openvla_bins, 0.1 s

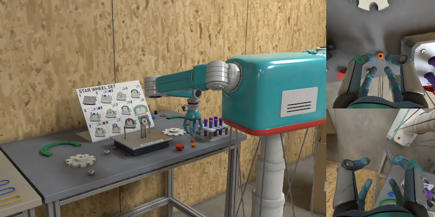R 579 -44 1924, 1 97 26, -99 5 -14, 66, tips 0 -40 123, 39 0 123, 0 39 123, -39 0 123. L 155 123 1840, 1 97 25, 29 -24 93, 30, tips 0 22 124, 21 0 123, 0 -22 123, -21 0 123. Base. Camera 1494, 0 -97 -25

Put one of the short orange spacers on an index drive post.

128 128 128 128 128 128 134 128 128 128 128 128 128 128 128 128 128 128 128 127 133 129 128 119 126 61 128 128 128 128 128 128 128 128 128 128 128 128 128 128 128
